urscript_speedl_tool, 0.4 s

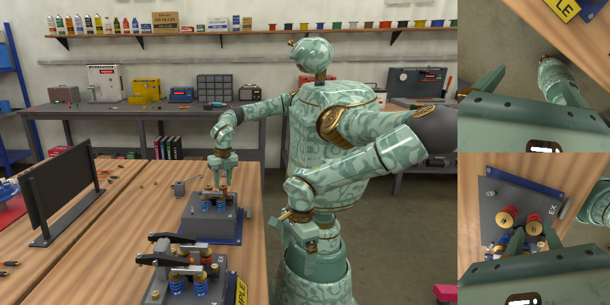R -30 497 992, -2 100 0, 91 1 42, 40. L 176 525 611, 0 100 0, -31 -1 95, 110. Base. Camera 661, 0 35 94, 100 1 0

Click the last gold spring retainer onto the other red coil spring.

speedl(in_tool([0.001, -0.001, -0.008, 0.00, 0.00, 0.00]), a=5) # right
rq_move(227) # right
speedl(in_tool([0.000, 0.000, 0.000, 0.00, 0.00, 0.00]), a=5) # left
rq_move(0) # left
set_base([0.000, 0.000, 0.000])
